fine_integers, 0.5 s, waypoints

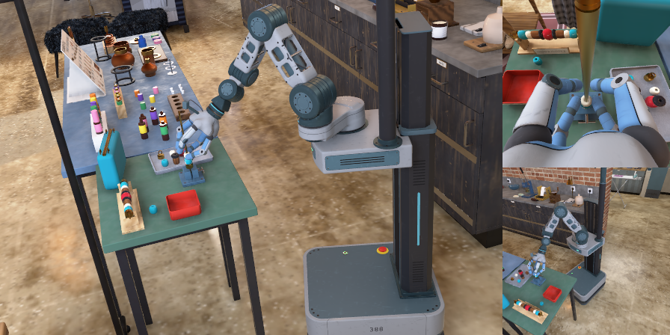R 612 49 116, 70 21 -68, -26 -81 -52, 30, tips 0 -22 157, 23 0 157, 0 27 158, -26 0 158. Base. Camera 173 1872 1013, 10 -87 -47, -99 -5 -12
61162,4859,11585,-24756,6313,-9611,2993,0,-2211,15696,2306,0,15660,0,2682,15812,-2627,0,15824,0,0,0

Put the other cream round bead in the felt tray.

61215,4901,15217,-24751,6309,-9621,1511,0,-2251,15769,2268,0,15732,0,1837,15657,-1901,0,15603,15,-1,-1
